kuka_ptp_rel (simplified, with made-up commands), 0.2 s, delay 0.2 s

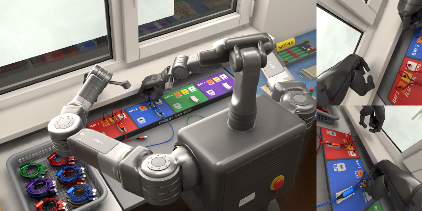R joints 93 29 -115 74 93 -22 7, 623 -87 53, 6 9 -99, 75 66 11, 0, tips 18 37 106, 19 54 108, 6 44 75, -10 40 66, -21 39 59. L joints 85 25 -87 70 51 -53 23, 687 122 120, 20 23 -95, -87 49 -6, 5, tips 17 -32 106, 18 -61 108, 7 -43 74, -10 -40 66, -21 -39 59. Torso joints 243. Base. Camera -482 551 1160, 64 -39 -67, -52 -85 0

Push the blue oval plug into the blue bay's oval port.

R: PTP_REL {A1 -0.16, A2 -0.36, A3 -1.62, A4 -0.45, A5 1.01, A6 1.55, A7 -0.49}
R: GRIP(0.1)
R: SET_thumb({thumb_x 0.0, thumb_y 1.4, thumb_z 0.3})
L: PTP_REL {A1 -0.12, A2 -0.16, A3 -0.03, A4 -0.36, A5 0.07, A6 0.17, A7 -0.16}
L: GRIP(5.0)
